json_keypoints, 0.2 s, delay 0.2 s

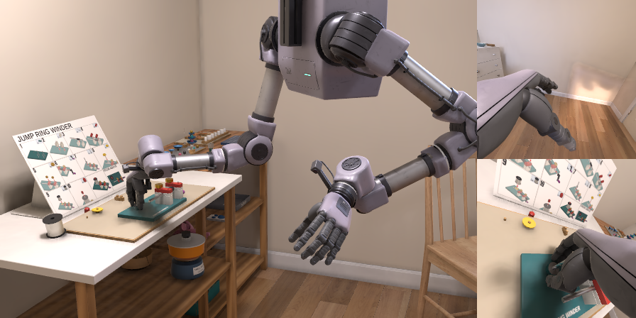R 466 -396 43, -1 0 -100, 24 -97 0, 32, tips 15 23 124, 22 69 125, 5 70 126, -11 40 64, -27 37 57. L 243 364 164, 72 -6 -69, -24 -95 -17, 96, tips 15 12 123, 26 -105 124, 5 -106 125, -16 -106 122, -40 -102 103. Base. Camera 700 1389 619, -30 -92 -24, -95 31 -2
{"right": {"points": [467.0, -395.2, 162.7, 459.6, -370.4, 42.8, 472.0, -420.7, 42.8], "thumb": [14.8, 23.0, 124.1], "index": [22.5, 69.5, 125.2], "middle": [5.0, 70.4, 125.6], "ring": [-11.3, 39.9, 63.9], "little": [-27.0, 37.3, 57.0]}, "left": {"points": [156.1, 370.8, 246.9, 228.8, 308.6, 154.2, 256.8, 419.4, 174.4], "thumb": [15.0, 12.0, 123.1], "index": [25.9, -105.4, 124.4], "middle": [5.0, -106.2, 125.3], "ring": [-16.1, -106.4, 121.7], "little": [-39.7, -102.0, 103.2]}, "base": [0.0, 0.0, 0.000]}

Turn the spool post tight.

{"right": {"points": [466.2, -394.2, 160.4, 444.3, -381.6, 40.3, 488.0, -408.4, 40.5], "thumb": [14.9, 23.3, 124.1], "index": [22.9, 69.0, 125.2], "middle": [5.0, 70.8, 125.7], "ring": [-11.3, 39.9, 66.0], "little": [-27.4, 37.2, 58.4]}, "left": {"points": [156.2, 370.5, 246.9, 229.0, 308.3, 154.2, 257.0, 419.0, 174.5]}, "base": [-0.1, 0.0, 0.000]}
